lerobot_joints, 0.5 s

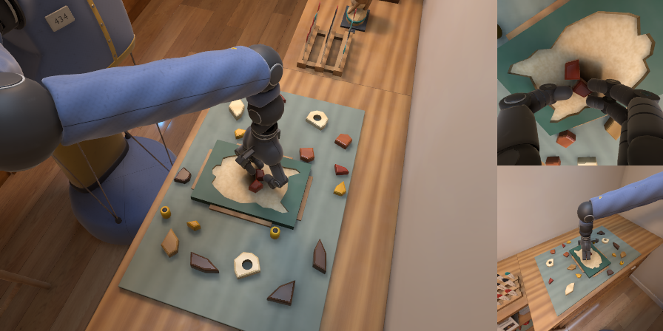R joints 109 25 -116 103 -70 13 7, 754 -80 39, -1 0 -100, -94 34 1, 22, tips 0 -24 159, 15 21 161, -15 21 160. Torso joints 611. Base. Camera 980 -578 893, -26 49 -83, 88 47 0
{"j1.pos": 109.4, "j2.pos": 25.2, "j3.pos": -115.6, "j4.pos": 103.4, "j5.pos": -69.6, "j6.pos": 13.2, "j7.pos": 6.6, "grip.pos": 15, "thumb_x.pos": 0.0, "thumb_y.pos": -23.9, "thumb_z.pos": 158.7, "index_x.pos": 15.2, "index_y.pos": 20.8, "index_z.pos": 160.5, "middle_x.pos": -15.2, "middle_y.pos": 21.1, "middle_z.pos": 160.4, "t1.pos": 611.0, "forward.pos": 0.0, "left.pos": 0.0, "turn_left.pos": 0.0}

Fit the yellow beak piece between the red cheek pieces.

{"j1.pos": 110.0, "j2.pos": 25.4, "j3.pos": -115.2, "j4.pos": 103.7, "j5.pos": -70.1, "j6.pos": 13.7, "j7.pos": 6.6, "grip.pos": 17, "thumb_x.pos": 0.0, "thumb_y.pos": -24.3, "thumb_z.pos": 158.7, "index_x.pos": 15.2, "index_y.pos": 23.3, "index_z.pos": 160.5, "middle_x.pos": -15.2, "middle_y.pos": 22.6, "middle_z.pos": 160.3, "t1.pos": 611.1, "forward.pos": 0.0, "left.pos": 0.0, "turn_left.pos": 0.0}
